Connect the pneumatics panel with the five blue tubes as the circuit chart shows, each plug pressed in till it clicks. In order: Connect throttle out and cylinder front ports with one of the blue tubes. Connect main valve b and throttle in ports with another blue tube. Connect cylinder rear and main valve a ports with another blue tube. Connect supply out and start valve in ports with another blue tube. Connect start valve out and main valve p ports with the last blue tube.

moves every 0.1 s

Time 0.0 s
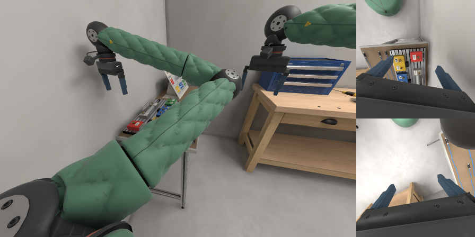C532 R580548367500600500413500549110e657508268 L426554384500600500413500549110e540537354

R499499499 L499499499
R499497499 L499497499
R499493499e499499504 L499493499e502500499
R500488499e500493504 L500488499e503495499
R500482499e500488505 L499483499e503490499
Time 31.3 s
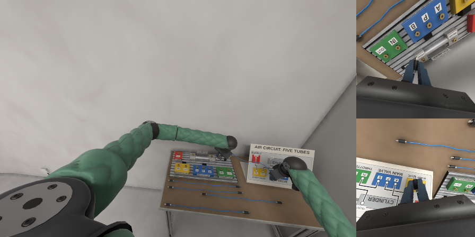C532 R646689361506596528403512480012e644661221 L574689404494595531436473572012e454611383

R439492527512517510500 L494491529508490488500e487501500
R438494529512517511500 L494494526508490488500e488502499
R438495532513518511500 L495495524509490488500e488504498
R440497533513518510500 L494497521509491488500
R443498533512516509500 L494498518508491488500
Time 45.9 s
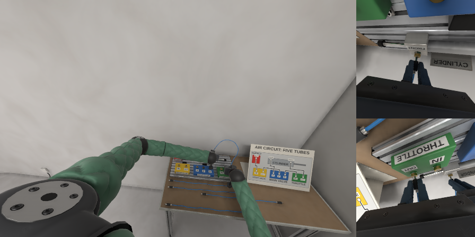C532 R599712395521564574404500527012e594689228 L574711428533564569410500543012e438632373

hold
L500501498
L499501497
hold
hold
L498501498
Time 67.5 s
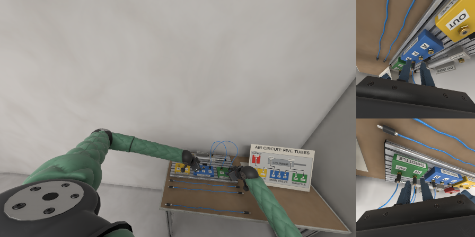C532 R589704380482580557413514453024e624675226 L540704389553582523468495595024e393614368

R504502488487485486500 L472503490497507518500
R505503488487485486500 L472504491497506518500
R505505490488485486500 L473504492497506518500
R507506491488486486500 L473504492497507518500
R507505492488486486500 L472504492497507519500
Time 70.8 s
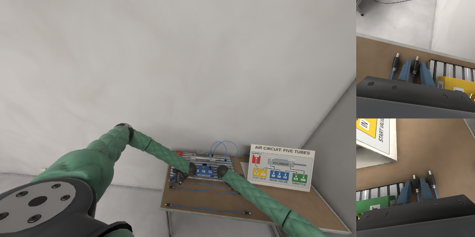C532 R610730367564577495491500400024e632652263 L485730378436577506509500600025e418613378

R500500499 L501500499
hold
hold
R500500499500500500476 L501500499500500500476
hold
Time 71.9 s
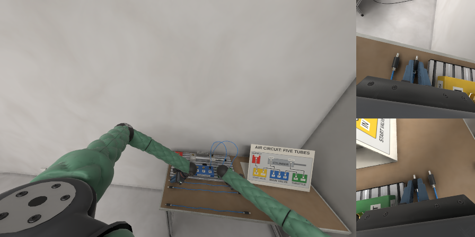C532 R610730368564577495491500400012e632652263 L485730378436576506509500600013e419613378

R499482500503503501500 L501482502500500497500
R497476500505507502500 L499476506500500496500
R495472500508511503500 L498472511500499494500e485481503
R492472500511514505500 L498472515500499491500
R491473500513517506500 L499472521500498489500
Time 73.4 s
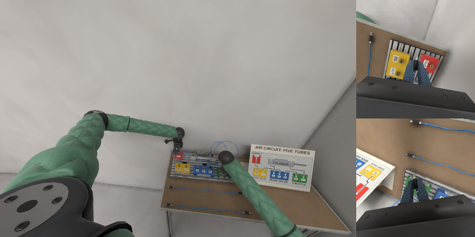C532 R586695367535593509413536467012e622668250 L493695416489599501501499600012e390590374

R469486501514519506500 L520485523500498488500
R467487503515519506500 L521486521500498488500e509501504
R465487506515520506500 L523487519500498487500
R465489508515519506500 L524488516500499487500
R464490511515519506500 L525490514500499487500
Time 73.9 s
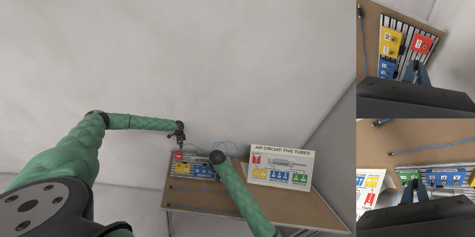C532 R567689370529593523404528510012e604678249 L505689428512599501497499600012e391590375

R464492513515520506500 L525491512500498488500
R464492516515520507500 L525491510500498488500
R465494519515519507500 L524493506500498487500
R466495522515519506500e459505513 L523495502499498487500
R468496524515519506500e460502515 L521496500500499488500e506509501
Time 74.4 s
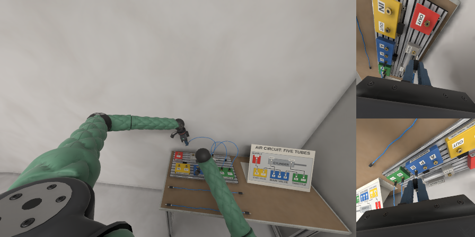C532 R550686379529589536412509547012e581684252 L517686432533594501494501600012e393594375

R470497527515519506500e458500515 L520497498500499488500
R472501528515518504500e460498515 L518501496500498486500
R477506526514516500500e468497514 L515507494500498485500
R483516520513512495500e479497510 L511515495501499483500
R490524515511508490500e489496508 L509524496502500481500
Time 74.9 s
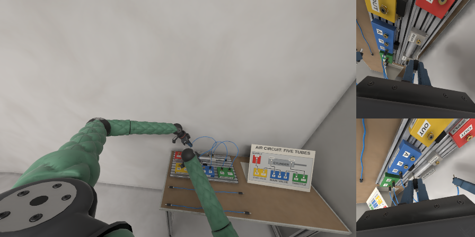C533 R536689394539579547431491572012e563684256 L527689431556583502492503600012e392600372

R498531510507504486500 L509530497503500481500
R504533506504501485500 L509532498503499483500
R508529504503500489500 L509529499503499488500
R508520505502499494500 L509521499502499493500
R507513504500499497500 L509513498501500496500
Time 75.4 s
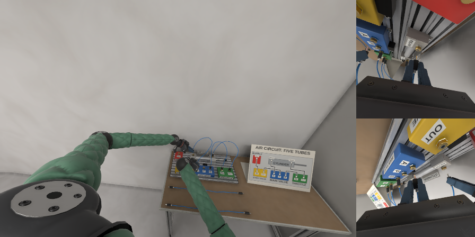C533 R537706398556565552432499574012e564684257 L532706431576565506492500600012e393618365

R505507502500500499500 L506506498
L504501498
hold
R500498499
hold
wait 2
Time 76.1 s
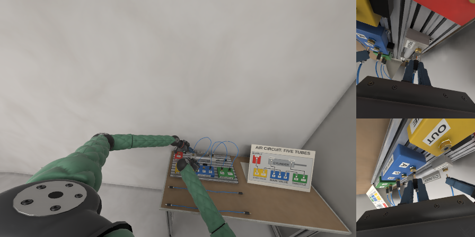C532 R539708400556564552432500574012e564683257 L533708431577564506492500600012e394620364

hold
hold
hold
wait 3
R501502499 L501501498
R501505499 L500505498
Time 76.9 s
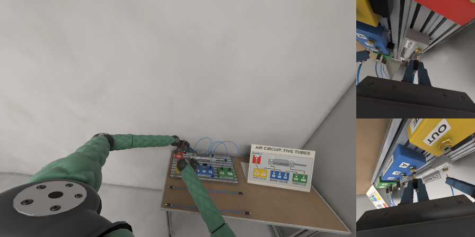C532 R539708400556564552433500574012e564683257 L533708431577564506492500600012e394621364

R500506499e500497507 L500506498
R500505498 L500504499
R501504498 L501503499e509505502
R501503498 L501502498e509504502
L501501498e508506500
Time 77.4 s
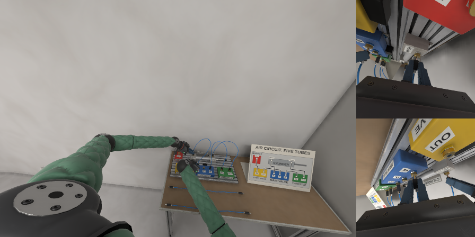C532 R539711400556564552432500574012e564683257 L533711431577564506492500600012e395622364

R500501499 Le507507499
L501500498500500501500
hold
hold
R501503499 L501503498
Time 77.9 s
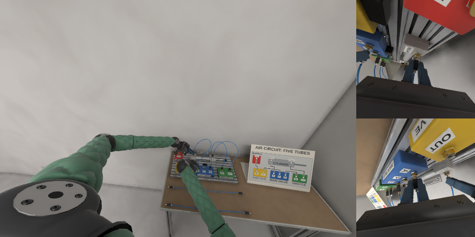C532 R539712400557564552433500574012e564683258 L533712432576564506492500600012e395622365

R501506499 L501506498
R500507499 L501507498
R500507499 L501507498
R501508499 L501508498
R501509499 L501508498
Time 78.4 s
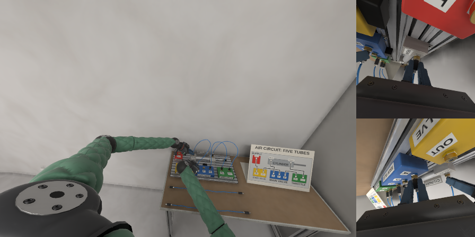C532 R539714401557563553432499574012e564683259 L533714433577564506492500600012e397624365

R501505499
R501503499 L501503498
R501500499 L501500498
R501497499 L501496498
hold
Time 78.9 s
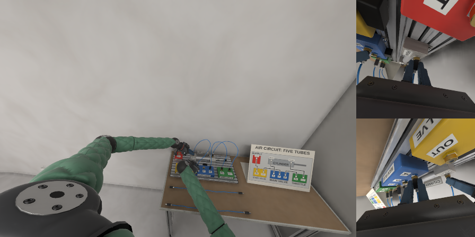C532 R539714400557564552433500574012e564683258 L533714432577564506492500600012e396624365

R500496499
hold
hold
R500498499500500500512 L501497498501500500512
L501498498
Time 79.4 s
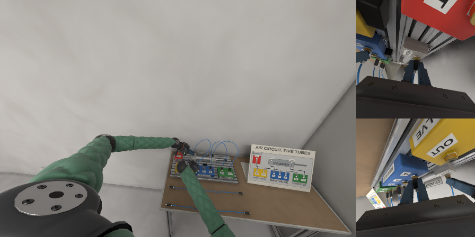C533 R539714399556565551433500574012e564683257 L533714431576565506492500600012e396623364

R500499499
hold
hold
hold
hold
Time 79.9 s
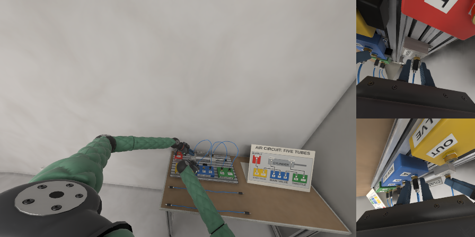C532 R538714400556565551433500574024e563683257 L533714431576564506492500600024e396623364

hold
R501498498
L500498498500500500500
hold
R498497497 L498496499
R495493495 L494493499
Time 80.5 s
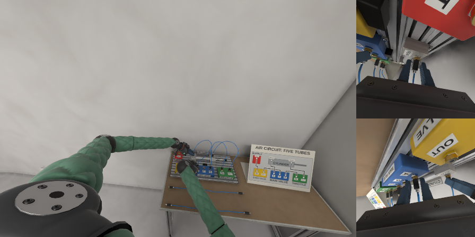C532 R539714400556565551433500574024e563684257 L533714431576564506492500600024e395623364

R491488490500499500500 L488487497
R487482485500499499500 L481481496
R487480481498497499500e501502498 L475477496500500502500
R491480479495493498500 L473477494500501505500
R500484480492489497500 L476480492500501507500
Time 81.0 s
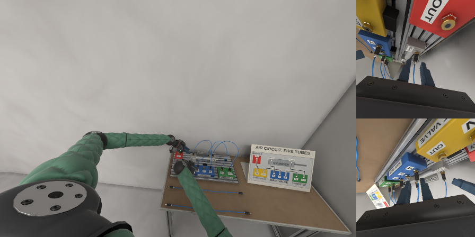C532 R533705392554565552428504570024e565685253 L522704430574567506493499600024e385614363

R509490483489486496500 L479485488500501509500e490475505
R517495485487483496500 L482490484500501512500e494477506
R521498486486482496500 L485493482500501513500e496483504
R522500487486482495500 L487496478500502512500e498488503
R523500487486481495500 L487497477500502512500
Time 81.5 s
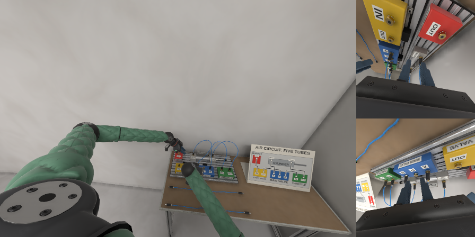C532 R540703385545573552413522545024e582685249 L513700423561579505494498600024e379601364

R523501487485481495500 L489500475500501513500
R524502487485481496500 L491501474500501513500
R524502488486481496500e536487504 L493502475500501512500
R525502488486481495500e536485505 L493503474500502512500
R525502488486482495500e533485505 L494504474500502513500
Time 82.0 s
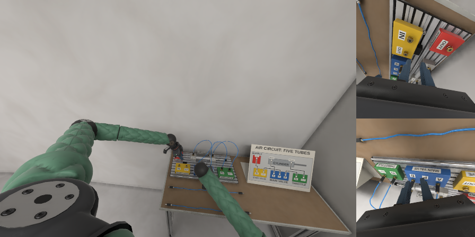C532 R552705379535582545407538503024e603679248 L507701410541591504497497600024e378598365

R524502487486482496500 L494503475500501513500
R525503487485481496500 L494504474500501513500
R525502488485481495500 L494504474500501512500
R524503488486482495500 L495504475500501512500e515503508
R524503488486482496500 L494505475500501513500e516502509
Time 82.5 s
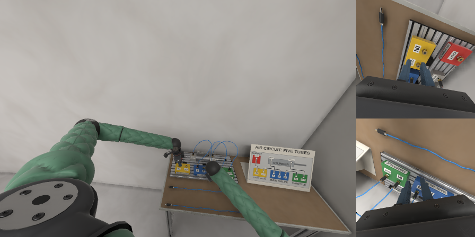C532 R565707373529590533418541460024e619671249 L504704397520598503500497600024e381598367

R525503487485481496500 L495504475500502513500
R526502487485481495500 L495505474500502513500
R526503487486481495500 L495505474500501513500
R525503487486481496500 L495505475500501512500
R525503488486481496500 L495505475500501512500
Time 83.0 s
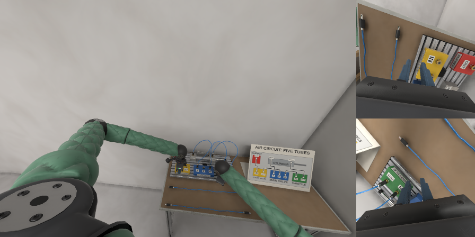C532 R579709367528594518443532425024e632661250 L500708384496600503503498600024e389601371

R526503488486482495500 L494505475500501513500
R526503487485481495500 L494506475500501513500
R526503488486481496500 L494506476500501512500e524508508
R523504489487483496500 L494505477500501512500
R522503489488485496500 L495504480500501511500
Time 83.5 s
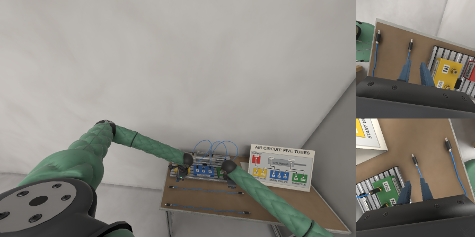C532 R594712360534594503479510403024e642651252 L497712370471596503506499600024e398605374

R517501492491488497500 L495503484500501508500
R511501494494492498500 L497501488500501505500
R506500496496496499500 L498500493500500503500
R502499497498498499500
L499499498500500501500
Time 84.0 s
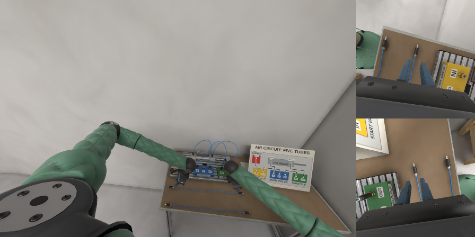C532 R599713358538593497493500400024e645647253 L495713365463593503507500600024e402608375

R500499499
hold
hold
hold
L500499499
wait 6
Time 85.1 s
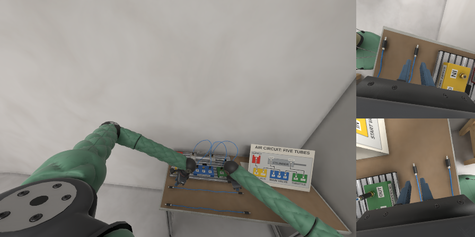C532 R599713358538593497493500400024e645647253 L495713365462593503507500600024e402608375

R507507498500500495500 L494507499501500506500
R513516498500500489500 L487516500501500511500
R516522498499500486500 L485522500501500513500
R517524498499500486500 L483524501501500514500
R517522497499500486500 L484522500501501514500
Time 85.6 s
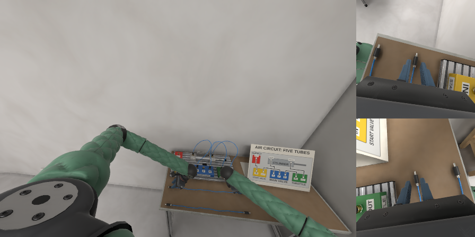C532 R607724358556582496493500400024e642648256 L487724366444582504507500600024e409613375

R514517497499500487500 L487517500502501513500
R508512498500500492500 L492513498501500508500e519509501
R503509498 L497508499
R500504498 L500503499
R500502498 L500502498
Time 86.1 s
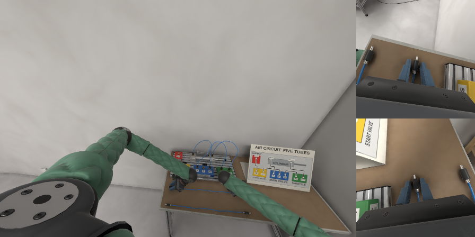C532 R609730357564576496493500400024e639650257 L484730366436577504507500600025e415618375

R500500499
hold
hold
R500500499500500500476 L500500499500500500475
hold
hold
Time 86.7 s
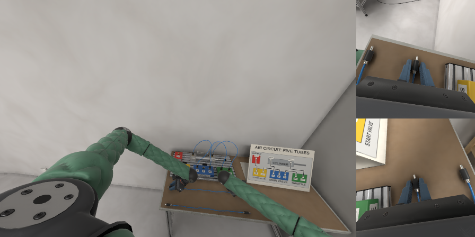C532 R609730358565576495493500400019e639650258 L484730366436576505507500600023e416618376

hold
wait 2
R500495499 L500496499
R500490499501500501500 L500490500
R497483500502503502500 L499482503500500498500
R494478501504506502500e500496505 L497477506500500496500
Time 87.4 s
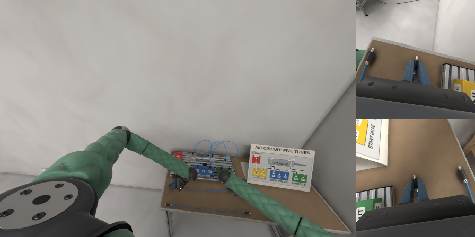C532 R609727357563577495491501400012e640649257 L484727367437577505507500600012e413615375

R489474503508510503500e498499505 L493474512500499494500
R486473503510513505500 L490473518500499492500
R482473504512516506500 L489473524500499490500
R481475503513518506500 L488475528501499489500
R479478502514519506500 L490477532501499489500
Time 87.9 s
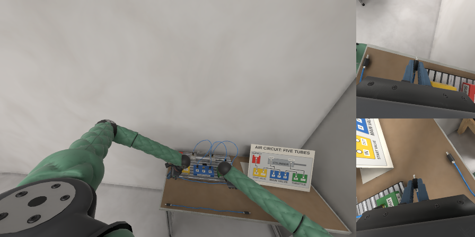C532 R601713360554584496465518408012e639651256 L479713378450587504506498600012e396603374

R477478500514519507500 L491478533500499489500e475479495
R475479499514518507500 L493478533500499488500e478480495
R474480499514518506500 L495478534500499488500
R471481499514519506500 L497480533500499489500
R468482499514519507500 L500481535501499489500
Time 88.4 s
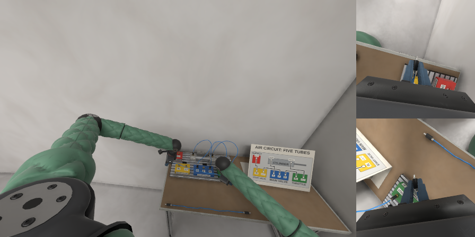C532 R587702360542591502433533434012e631660252 L475702397470595503503498600012e382592370

R464483500514519507500 L502482534501499488500
R462483501514519506500 L505482533500499488500
R460484502514518506500 L507484531500499488500
R459486503514518506500 L509485529500499488500e500495501
R457487505514519507500 L511485527501499488500
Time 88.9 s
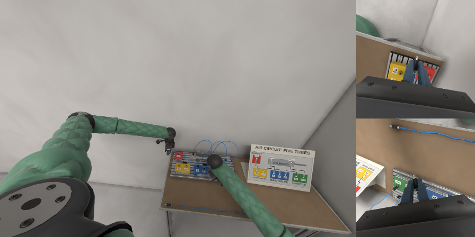C532 R566694361533594513411535471012e615672251 L478694415492600503501497600012e377588367

R456487507515519507500e460515508 L513486526501499488500
R454488510515519506500 L513488524500499488500
R454489512514518506500 L513488522500499489500
R453491515514518507500 L514490518501499488500
R454492517515518507500 L515491515501499488500
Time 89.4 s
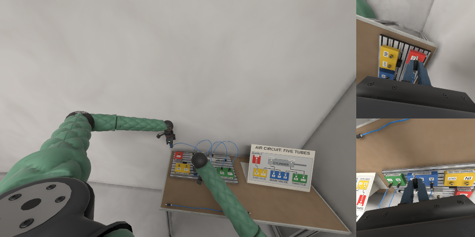C532 R543689366528593525404527509012e592680254 L485689428511599503498497600012e376587366

R453492520515519507500e451506514 L514492513500498488500
R454493523515519506500 L513492510500498488500
R456494526515518506500 L512494507500499488500
R457495528515518507500e453497518 L511495505500499489500
R459496531514518507500e471487529 L509497501500499489500
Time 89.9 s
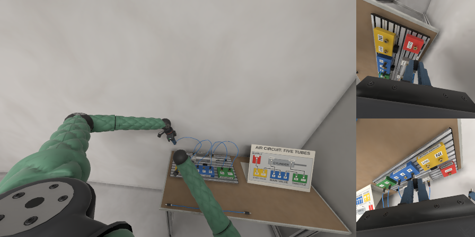C532 R516686381529587541414504551012e566682259 L493686435535594504495498600012e376589365

R462498533514518506500e486479538 L507498499501499488500
R467502533514516504500e491476540 L506503498501499487500
R472508529512514500500e496473541 L505509496500499485500
R481517522510510494500e497473537 L504516496500500482500
R489525516507506489500e497475532 L503524497500500481500
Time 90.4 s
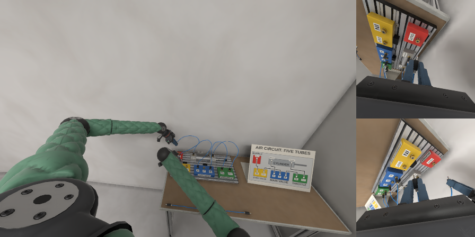C533 R499690397540576551432488572012e562670278 L496690434558581505493499600012e371594361

R498531509503503487500e498479527 L505529498501499482500
R506531506501501487500e494484519 L507532499501499484500
R509526505500500490500e492490512 L509528499501500489500
R508519504500500494500e494490512 L510519498500500494500
R507511503e496491510 L509512498500500497500
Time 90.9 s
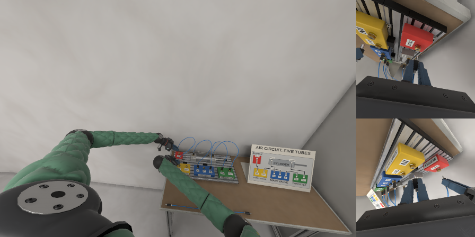C533 R501705402556565552433499574012e562664286 L500706434576565506493500600012e374609356

R505505502 L507505499
R503502500 L503501498
L501499498
hold
hold
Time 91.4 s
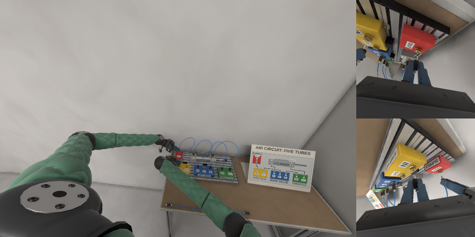C533 R502708403556564552433500574012e562663286 L501708434577564506492500600012e375612356

hold
hold
R500498499
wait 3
R501502499 L500501498
R501506499 L501505499
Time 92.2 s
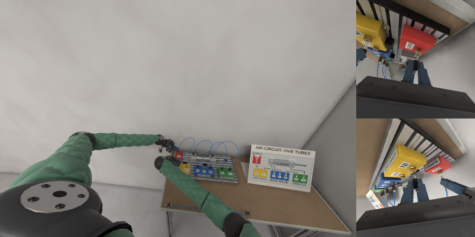C533 R502709403556565552433500574012e562663286 L501709434577564506493500600012e375612356

R501507499 L501506499
R500505499 L501504499
R500504498 L500503499
R500503498 L500502498
L501501498
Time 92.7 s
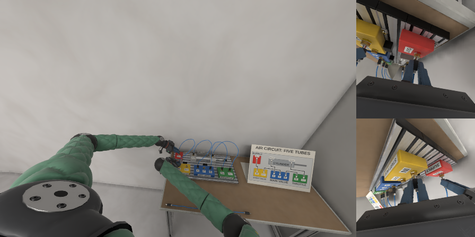C532 R502712403556564552433500574012e561664286 L501712435577564506492500600012e377614356

hold
hold
R501503499500499500500 L501503498
R501506499 L501506498
R501507499500500500500 L501508498
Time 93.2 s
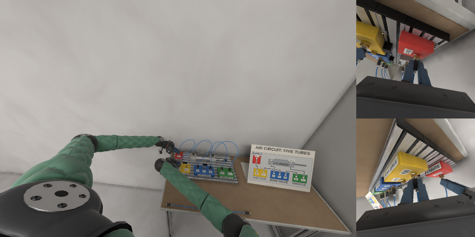C532 R502713404557564553432500573012e561664286 L501713435577564506493500600012e377616357

R501508499 L501507498
R501508499 L501508498
R501507499 L501508498
hold
R501504499 L501503498
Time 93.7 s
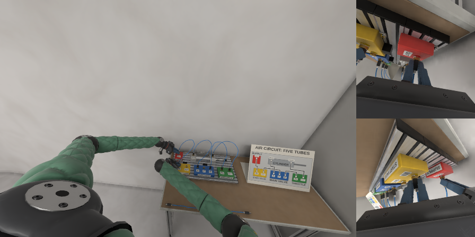C532 R502714404557563553432500574012e560665287 L501714436577563506492500600012e378617357

R501501499 L501500498e506499505
R501497499 L501497498e504496505
L501496498e504500503
Le505504501
hold
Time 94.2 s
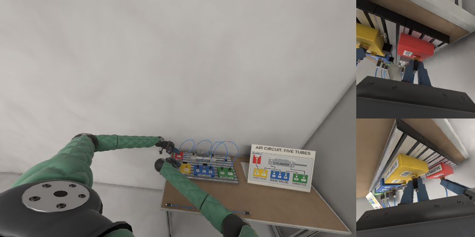C533 R502714403556564552432500574012e560665285 L501714434577564506493500600012e377615356

hold
R501497499500500500512 L501496498500499500512
R501498499 L501497498
R501499499 L501498498
hold
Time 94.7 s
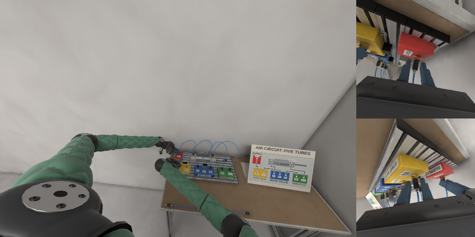C533 R502714403556565551432500574024e560665285 L501714434576564506492500600024e377615356

hold
hold
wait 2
R497495496 L496495498
R493490492e495497505 L491490498
R489484486500499500500e496498504 L483484498
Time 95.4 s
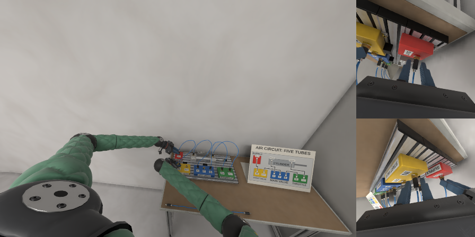C533 R501713402556565552432500574024e560665285 L500713434576564506492500600024e375614356

R488481482499498499500e498499501 L477479497500501502500
R492480477497495498500 L472475494501501504500
R499481475494492498500 L470474491501501505500
R511486473490488497500 L470476486500501508500
R522492474488484496500e538499495 L474481481499501511500
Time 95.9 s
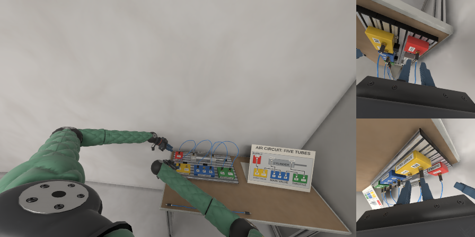C533 R498704391553567553425507566024e570667282 L486702431572569506493499600024e364600352

R530497475486482495500e546496494 L479485476500501512500
R534500475485481495500e547494493 L483489470500502512500
R534501476486482495500e545492492 L487493466500502512500
R536502476486481495500e547490492 L490497462500501513500
R535502476485481495500e545488492 L494500461500501513500
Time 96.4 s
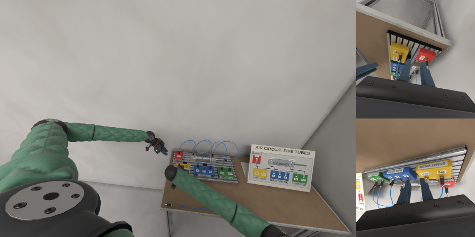C532 R516703377540576551409529529024e597664277 L475696414553584504495498600024e355587348

R536502476485481495500e543486492 L498502461500502512500
R536502477485481496500e542484492 L500504462500502512500
R536503477485482496500e540482492 L502505462500501512500
R536504476485482495500e538481492 L504506461500501513500
R536504476486481495500e537480492 L505506462500502513500
